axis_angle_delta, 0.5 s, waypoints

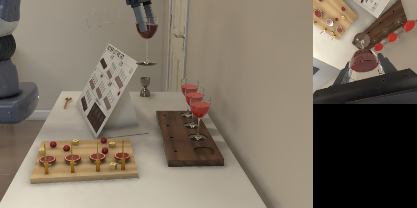R 575 -161 1218, 29 -12 -95, 42 91 1, 68. Base. Camera 500 -1331 1348, 9 95 -31, 100 -8 3

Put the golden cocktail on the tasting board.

position: 11.1 -10.1 -9.1; rotation: -0.04 -0.03 -1.00 9.9; gripper: 5.5
base: 0.0 0.0 0.0
